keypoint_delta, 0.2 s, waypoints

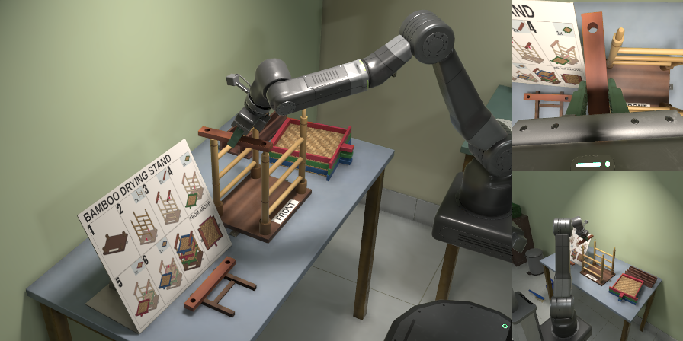R -59 927 1472, -43 88 19, 41 0 91, 27. Base. Camera 1253, 0 57 82, 100 1 0

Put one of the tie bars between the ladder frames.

R506495523513499535494499483 B500500500
